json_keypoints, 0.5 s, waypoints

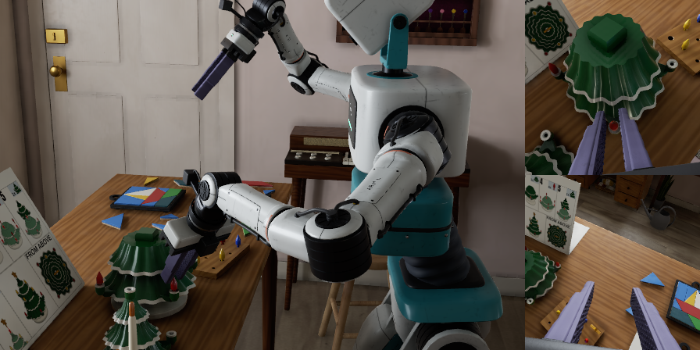R 493 -239 393, 62 16 -77, 25 -97 0, 52. L 489 167 105, 42 -41 -81, -70 -71 0, 19. Base. Camera 244 1419 689, 6 -96 -29, -100 -6 1
{"right": {"points": [418.2, -258.2, 484.6, 484.3, -204.5, 392.7, 501.9, -274.0, 392.8]}, "left": {"points": [439.1, 216.5, 202.6, 475.7, 153.4, 105.4, 502.8, 180.8, 105.4]}, "base": [0.0, 0.0, 0.000]}

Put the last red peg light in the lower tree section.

{"right": {"points": [418.2, -257.9, 484.7, 484.2, -204.2, 392.8, 501.9, -273.7, 392.9]}, "left": {"points": [408.7, 168.2, 238.5, 437.3, 99.5, 142.1, 469.7, 125.7, 142.0]}, "base": [0.1, -0.1, 0.000]}
